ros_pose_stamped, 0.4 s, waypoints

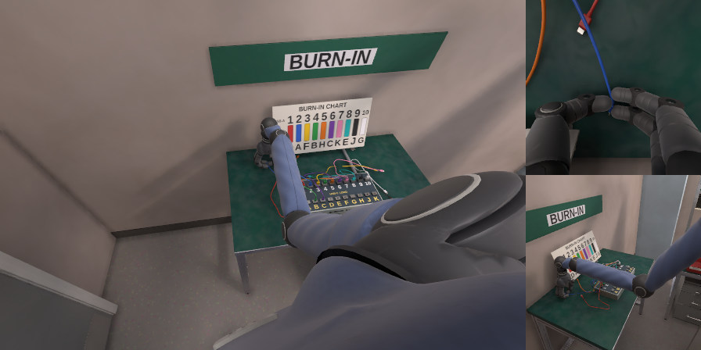R 808 -556 2, 1 3 -100, 45 89 3, 0, tips 0 -14 158, 15 6 159, -15 8 160. Base. Head -35 50. Camera 120 -51 952, 52 -36 -77, -57 -82 0
pose: {position: {x: 0.8081, y: -0.5557, z: 0.0020}, orientation: {x: 0.231, y: 0.973, z: 0.015, w: 0.002}}
gripper: {position: 0.0000}
thumb: {thumb_x: 0.0000, thumb_y: -0.0137, thumb_z: 0.1575}
index: {index_x: 0.0152, index_y: 0.0060, index_z: 0.1592}
middle: {middle_x: -0.0152, middle_y: 0.0076, middle_z: 0.1598}
base: {forward: 0.0000, left: 0.0000, turn_left: 0.000}
head: {pan: -0.610, tilt: 0.874}

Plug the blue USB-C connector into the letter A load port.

pose: {position: {x: 0.8087, y: -0.5559, z: 0.0161}, orientation: {x: 0.231, y: 0.973, z: 0.015, w: 0.002}}
thumb: {thumb_x: 0.0000, thumb_y: -0.0078, thumb_z: 0.1545}
index: {index_x: 0.0152, index_y: 0.0010, index_z: 0.1572}
middle: {middle_x: -0.0152, middle_y: 0.0015, middle_z: 0.1566}
head: {pan: -0.607, tilt: 0.873}
